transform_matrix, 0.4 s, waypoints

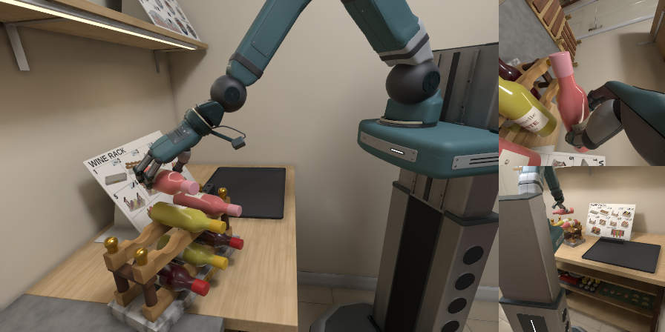R 689 61 260, 41 -38 -83, 75 66 7, 43, tips 15 18 124, 21 76 125, 4 77 125. Base. Camera 561 595 462, -12 -93 -34, -99 15 -4
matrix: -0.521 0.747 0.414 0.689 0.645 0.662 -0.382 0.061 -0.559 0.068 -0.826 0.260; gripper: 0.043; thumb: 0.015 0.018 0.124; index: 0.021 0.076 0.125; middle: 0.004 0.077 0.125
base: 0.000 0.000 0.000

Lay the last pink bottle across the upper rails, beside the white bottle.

matrix: -0.633 0.583 0.509 0.702 0.433 0.812 -0.391 0.132 -0.641 -0.027 -0.767 0.237; gripper: 0.028; thumb: 0.016 0.043 0.118; index: 0.021 0.061 0.122; middle: 0.004 0.068 0.124
base: 0.000 0.000 0.001
